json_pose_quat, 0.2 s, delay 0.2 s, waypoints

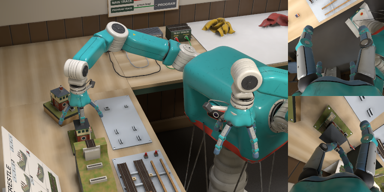R 574 -275 922, -1 2 -100, 34 94 1, 4, tips 0 -5 123, 75 0 122, 0 12 123, -78 0 121. L 412 325 1132, 0 0 -100, 0 -100 0, 126, tips 0 73 123, 73 0 123, 0 -73 123, -73 0 123. Base. Camera 1197 927 1919, -51 -66 -56, -80 60 1
{"right": {"position": [0.574, -0.275, 0.922], "rotation": [0.004, -0.172, -0.985, -0.008], "gripper": 0.004, "thumb": [0.000, -0.005, 0.123], "index": [0.075, 0.000, 0.122], "middle": [0.000, 0.012, 0.123], "ring": [-0.078, 0.000, 0.121]}, "left": {"position": [0.412, 0.325, 1.132], "rotation": [0.002, 1.000, 0.001, -0.001], "gripper": 0.126, "thumb": [0.000, 0.073, 0.123], "index": [0.073, 0.000, 0.123], "middle": [0.000, -0.073, 0.123], "ring": [-0.073, 0.000, 0.123]}, "base": [0.000, 0.000, 0.000]}

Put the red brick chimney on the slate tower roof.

{"right": {"position": [0.574, -0.274, 0.918], "gripper": 0.000, "thumb": [0.000, 0.005, 0.118], "index": [0.076, 0.000, 0.122], "middle": [0.000, -0.002, 0.115], "ring": [-0.079, 0.000, 0.121]}, "left": {"rotation": [0.000, 1.000, 0.000, -0.001]}, "base": [-0.001, 0.000, -0.001]}
